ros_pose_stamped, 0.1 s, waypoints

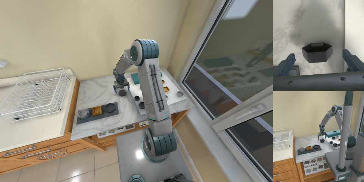R 564 113 74, 2 0 -100, 6 -100 0, 110. Base. Head -15 51. Camera -3 130 735, 61 -17 -77, -26 -96 0
pose: {position: {x: 0.5637, y: 0.1133, z: 0.0739}, orientation: {x: 1.000, y: 0.030, z: 0.009, w: 0.002}}
gripper: {position: 0.1097}
base: {forward: 0.0000, left: 0.0000, turn_left: 0.000}
head: {pan: -0.267, tilt: 0.883}

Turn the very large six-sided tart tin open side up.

pose: {position: {x: 0.5649, y: 0.1137, z: 0.0737}, orientation: {x: 0.994, y: 0.030, z: -0.109, w: 0.005}}
base: {forward: 0.0004, left: 0.0000, turn_left: -0.001}
head: {pan: -0.252, tilt: 0.875}
